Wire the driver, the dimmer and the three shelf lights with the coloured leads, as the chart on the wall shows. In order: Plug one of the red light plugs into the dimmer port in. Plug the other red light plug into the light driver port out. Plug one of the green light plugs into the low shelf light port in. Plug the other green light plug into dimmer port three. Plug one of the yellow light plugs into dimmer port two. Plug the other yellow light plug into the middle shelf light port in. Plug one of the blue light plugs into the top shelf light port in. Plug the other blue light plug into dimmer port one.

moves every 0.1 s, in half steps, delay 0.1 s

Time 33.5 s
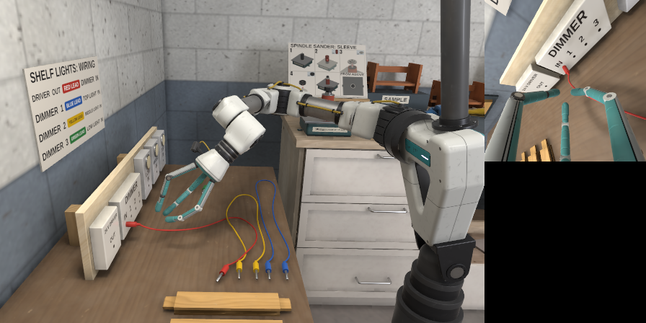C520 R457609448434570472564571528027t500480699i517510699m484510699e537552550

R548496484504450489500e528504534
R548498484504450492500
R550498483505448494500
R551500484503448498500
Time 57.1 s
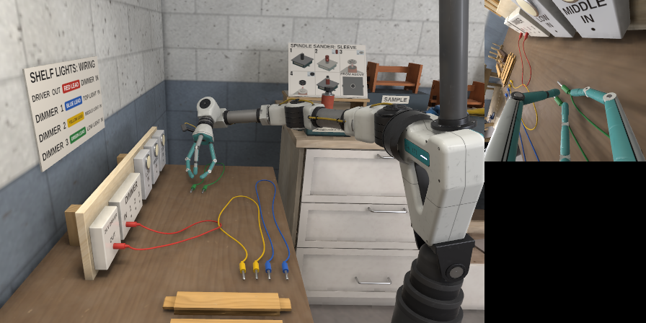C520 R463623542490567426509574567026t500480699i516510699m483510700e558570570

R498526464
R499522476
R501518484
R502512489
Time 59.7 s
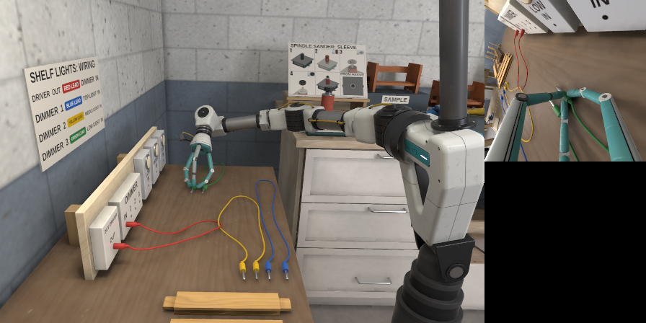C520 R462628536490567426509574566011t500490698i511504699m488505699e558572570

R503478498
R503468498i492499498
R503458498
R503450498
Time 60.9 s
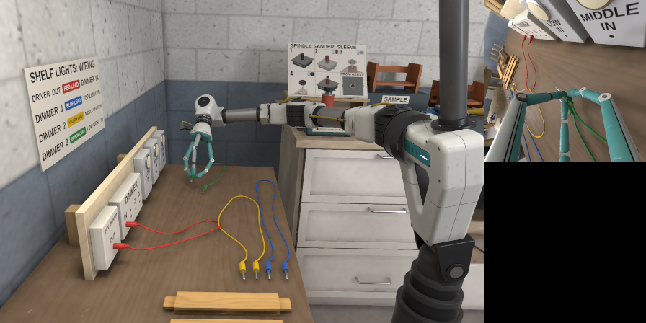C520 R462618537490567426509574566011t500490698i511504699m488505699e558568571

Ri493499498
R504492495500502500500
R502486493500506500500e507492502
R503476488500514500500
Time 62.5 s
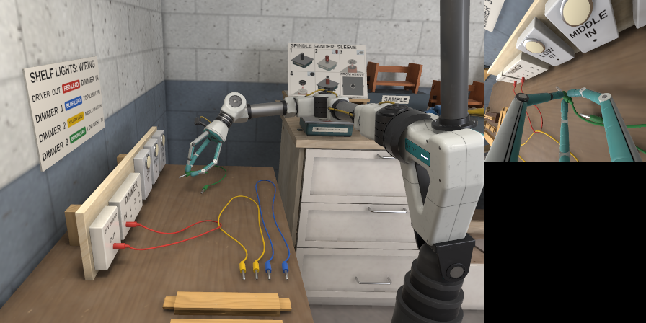C520 R460612526448567448547574548010t500490698i511504699m488505699e585562583

R501494462501550502500
R500494460500550500500
R500494460500550500500
R498496461500552500500
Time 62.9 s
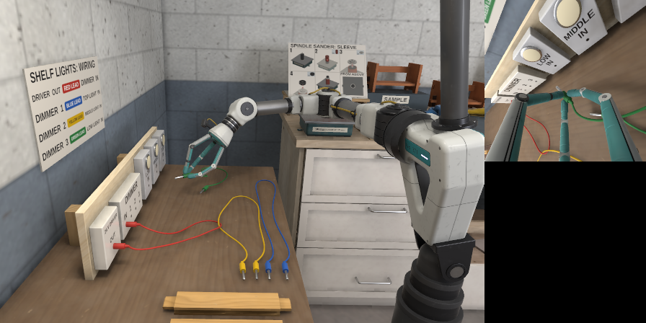C520 R459611522436567463558574534010t500490698i511504699m488505699e587561584

R498496461500552500500e464480489
R497496462501552502500
R495496464501552502500
R489500466500550503500i494499498
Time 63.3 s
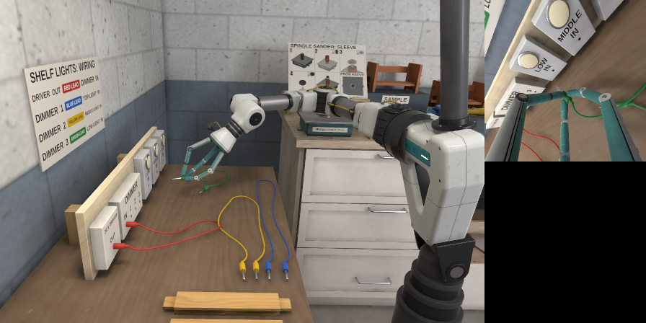C520 R458612517429567481565574518010t500490698i511504699m488505699e583558583

R480510470500546503500
R473520478498536501500m506498498
R471526484
R474526492500512500500
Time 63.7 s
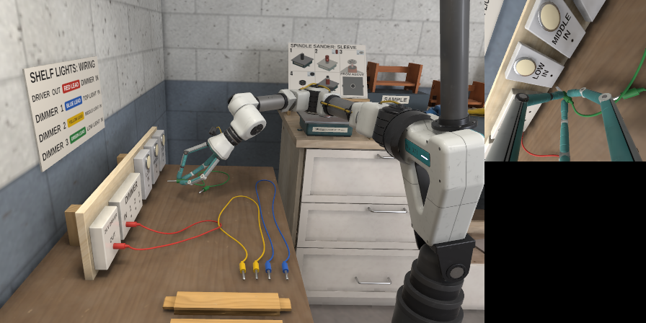C520 R454615514426567498567574502010t500490698i511504699m488505699e571557578

R482520496
R490512497
R496506498m507498498
hold
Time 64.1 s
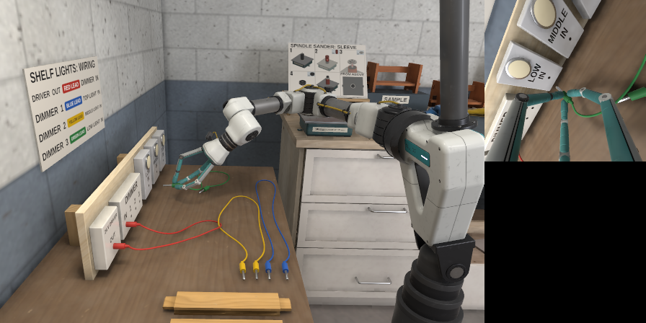C520 R451617514426567500567574500010t500490698i511504699m488505699e568558577

hold
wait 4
R499496498
hold
hold
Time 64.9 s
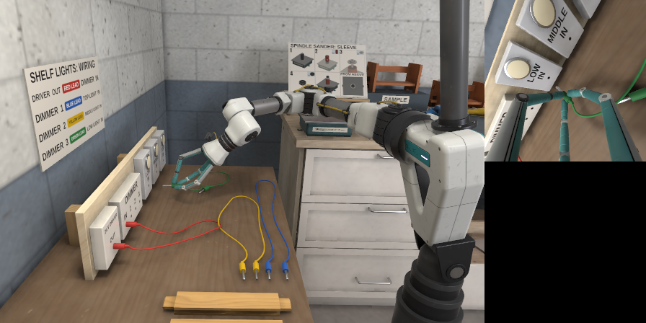C520 R451618514426567500567574500010t500490698i511504699m489505699e568558577

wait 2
R498498497
R490498497
R480498497501502502500
R473496498501504502500
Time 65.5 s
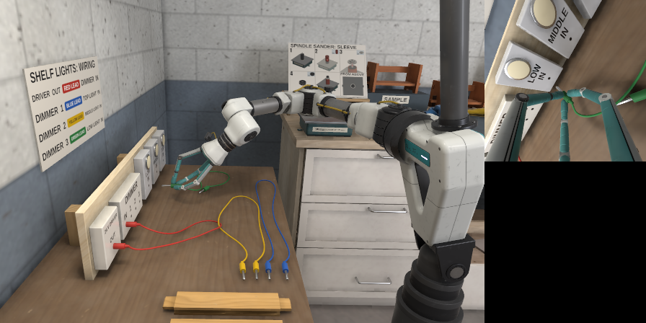C520 R450618514426567500567574500010t500490698i511504699m489505699e567558576

R466496498
R463496498501504502500
R468496497
R473496498e480496487
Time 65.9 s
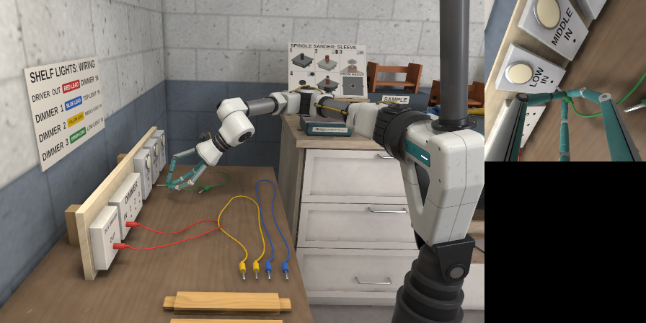C520 R445618514425566502566575499010t500490698i511504699m489505699e563558574

R479496498
R483496498
R485496496
R485498496
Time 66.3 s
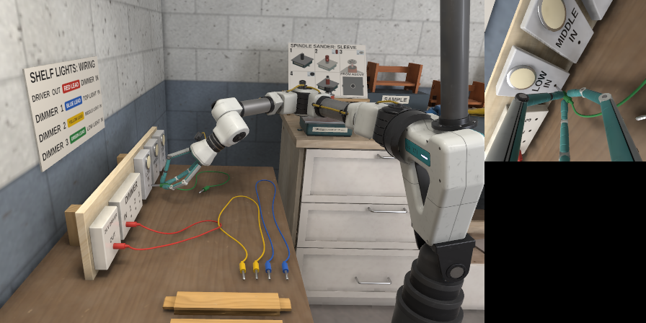C520 R441617514425566502566575499010t500490698i511504699m489505699e561557573

R483498498
R483496498
R482496499
R485496496
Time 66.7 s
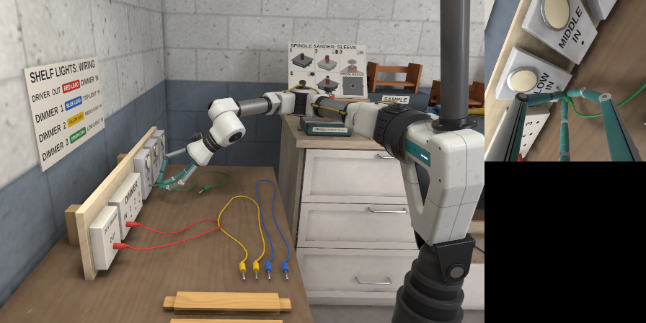C520 R438618514425566502566575499010t500490698i511504699m489505699e559557571

R488496497
R489496498m506498498
Ri493498498
Rt500497502i500501501m500501501
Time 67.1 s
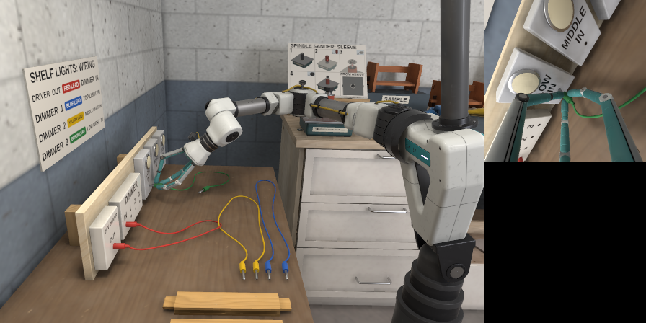C520 R436617514425566502566575499010t500490698i512505699m489505699e558557570

Rm500502501
Ri500502501m500502501
Ri499501500
hold
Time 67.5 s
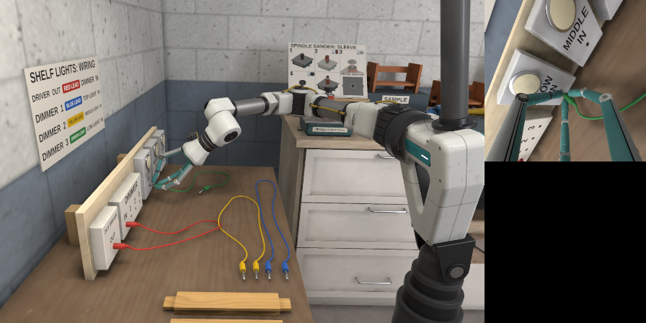C520 R435617514425566502566575499014t500487700i512506700m488506700e557557570

Ri498501500
hold
Rt500498500i500502499m499502500
Rt500495500i503504499m496504500
Ri504504499m496504499
hold
R503496498498500501500i501500500m499500500
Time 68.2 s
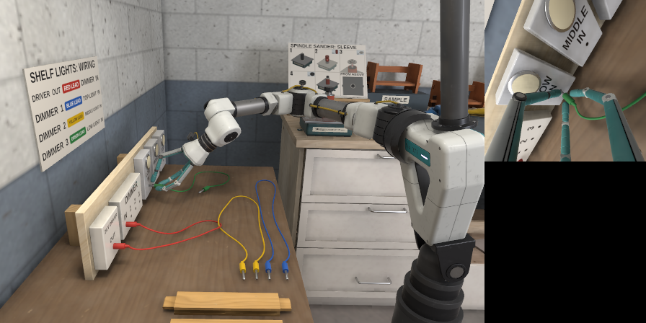C520 R435618514425566502566575499023t500483700i515510699m485510699e557557570

R508498497499500506500m500499500
R516502498500500513500i500499500
R529510498501498524500
R542514499501496534500
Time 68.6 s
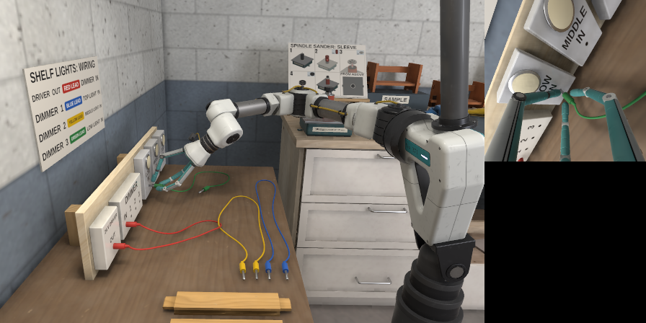C520 R436618514423564502564577499024t500482700i516510699m484509699e558558571

R543514498499494536500
R538510497500494530500
R524504495500496520500
R512500496
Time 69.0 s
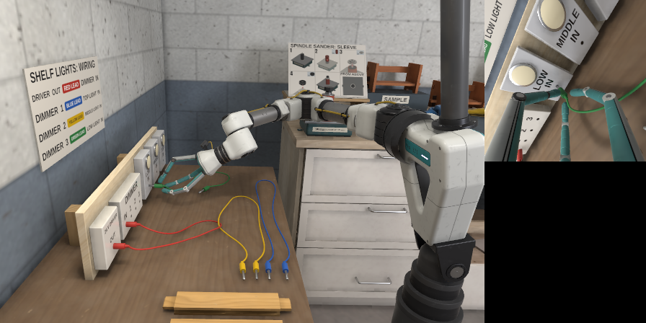C520 R441619514413550500550587501024t500482700i516509699m484509699e566562575

hold
hold
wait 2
Rt500506499i497498500m504498500
hold
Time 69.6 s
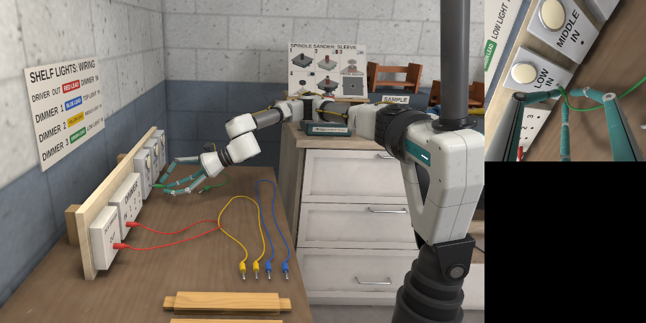C520 R442619514412547499547588501024t500482700i516509699m484509699e567563576

Rt500505500i497498500m504498500
Rt500504500i497498500m504498500
Rt500504500i497498500m504498500
Rt500499500i497498500m504498500
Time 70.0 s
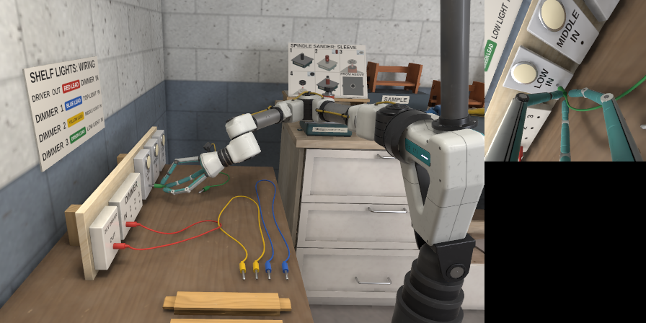C520 R442619514412547500547588501012t500489699i512507699m489507699e567563576

Ri497498500m504497500
Ri496498500m504497500
R499496498i500501500m505497500
R494494499i501501500m505497499
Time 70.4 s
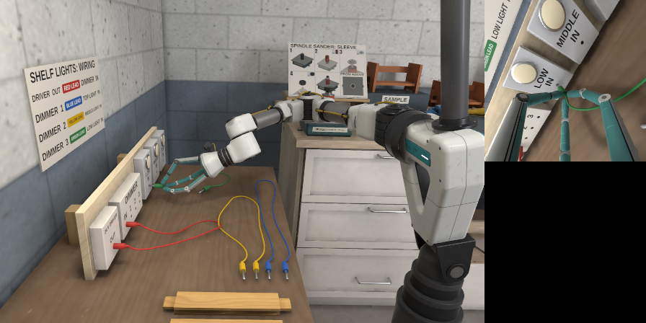C520 R442619514412547500547588501009t500488699i510505699m492505700e567563576

R489492498m506497499
R482490499m506497499e488492494
R479492498m502499499
R476492498t500504499i494496498m506496497
